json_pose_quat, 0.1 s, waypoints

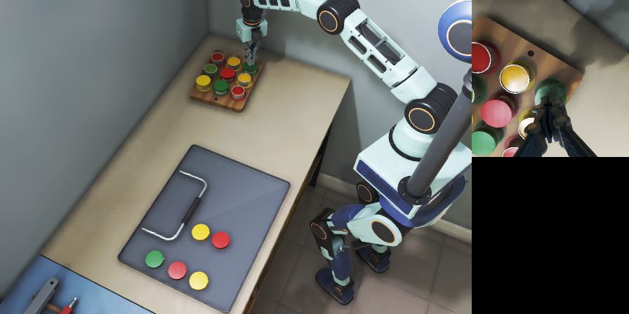R 695 74 858, 0 0 -100, -24 -97 0, 0. Base. Camera -281 912 2072, 45 -35 -82, -62 -79 0
{"arm": {"position": [0.695, 0.074, 0.858], "rotation": [0.000, 0.993, -0.119, -0.001], "gripper": 0.000}, "base": [0.000, 0.000, 0.000]}

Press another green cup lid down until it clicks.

{"arm": {"position": [0.695, 0.074, 0.840], "rotation": [0.001, 0.993, -0.119, 0.003]}}
